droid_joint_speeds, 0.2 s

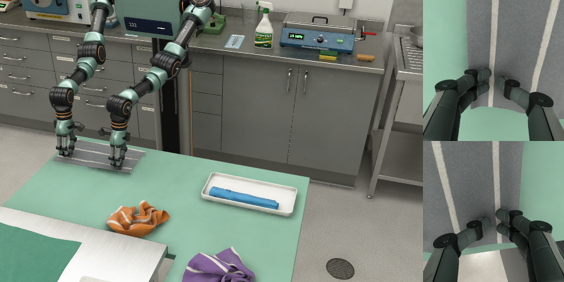R joints 48 -11 39 -6 -79 6, 674 -115 870, 15 4 -99, 99 4 15, 7, tips 0 -12 146, 12 11 147, -12 12 147. L joints 48 -12 40 -8 -80 12, 669 105 870, 15 -3 -99, -99 -5 -15, 7, tips 0 12 146, 12 -11 147, -12 -13 147. Torso joints 780. Base. Camera 1882 868 1884, -80 -26 -55, -31 95 1

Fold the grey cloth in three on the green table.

[-0.03, 0.00, 0.05, 0.00, 0.01, -0.01, 0.94, 0.000, 0.000, 0.000, 0.000, 0.000, 0.000, 0.000, 0.000, 0.000, 0.00, 0.00, 0.00, 0.00, 0.00, 0.00, 0.95, 0.000, 0.000, 0.000, 0.000, 0.000, 0.000, 0.000, 0.006, -0.001, 0.000, 0.000, 0.000, 0.00]
